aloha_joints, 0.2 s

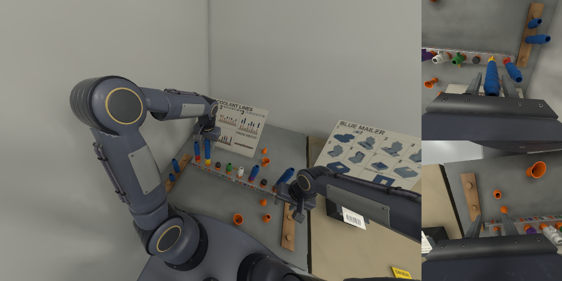R joints -13 14 1 129 -29 45 37, 321 -164 152, 0 0 -100, 0 100 0, 45. L joints -17 19 -14 104 -18 60 13, 432 220 213, 0 0 -100, -1 100 0, 45. Torso joints 581. Base. Camera 44 31 742, 60 26 -75, 40 -92 0
[-0.290, 0.335, -0.236, 1.812, -0.316, 1.047, 0.235, 0.41, -0.235, 0.250, 0.022, 2.260, -0.500, 0.788, 0.640, 0.41, 0.581, 0.000, 0.000, 0.000]

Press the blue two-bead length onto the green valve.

[-0.290, 0.334, -0.236, 1.813, -0.316, 1.046, 0.236, 0.41, -0.235, 0.251, 0.021, 2.261, -0.501, 0.786, 0.641, 0.41, 0.581, 0.000, 0.000, 0.001]
